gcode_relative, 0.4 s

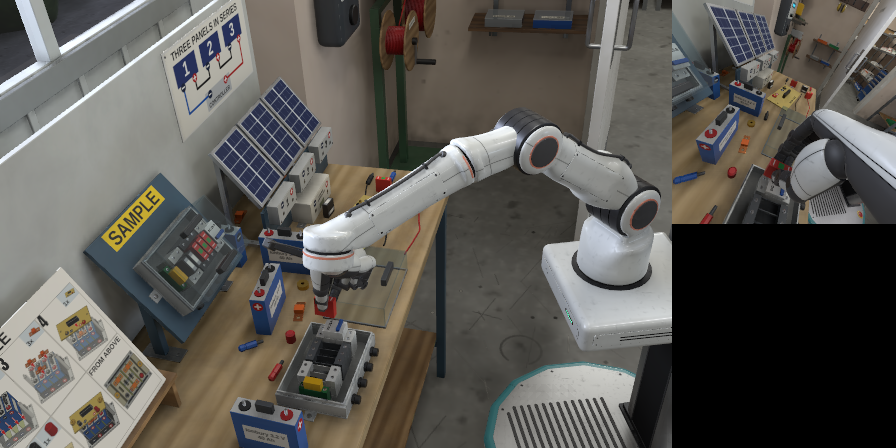R 708 107 145, 22 -8 -97, -41 -91 -2, 9, tips 22 50 176, 31 80 178, 10 80 177, -14 61 79, -31 60 72. Base. Camera 660 1188 1102, 1 -81 -58, -99 5 -9

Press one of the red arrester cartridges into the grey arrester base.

G91 G1 X9.2 Y72.9 Z-16.8 A0.7 B2.8 C1.5 S0.0
M100 (index) 0.7 2.0 1.7
M100 (middle) -0.1 -1.0 -0.4
